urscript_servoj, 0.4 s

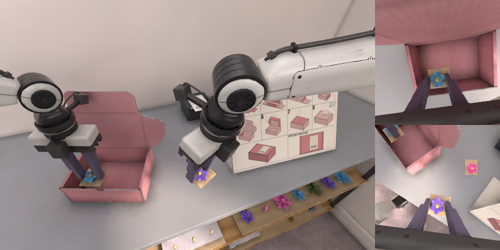R joints 112 28 -105 117 97 -69 46, 402 -42 138, 16 14 -98, 66 -75 0, 41. L joints -52 139 37 107 113 -60 43, 445 257 79, 0 0 -100, -6 -100 0, 41. Torso joints 301. Base. Camera 154 -4 499, 76 -3 -65, -4 -100 0
servoj([1.9605, 0.4884, -1.8322, 2.0377, 1.6953, -1.2035, 0.7954]) # right
rq_move(174) # right
servoj([-0.9133, 2.4256, 0.6538, 1.8614, 1.9661, -1.0504, 0.7469]) # left
rq_move(173) # left
set_torso([0.301])
set_base([0.000, 0.000, 0.0000])

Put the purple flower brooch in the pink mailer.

servoj([1.9605, 0.4898, -1.8326, 2.0386, 1.6950, -1.2031, 0.7944]) # right
rq_move(179) # right
servoj([-1.0325, 2.4523, 0.6125, 1.8483, 1.8779, -0.9151, 0.7897]) # left
rq_move(177) # left
set_base([0.000, 0.000, -0.0001])
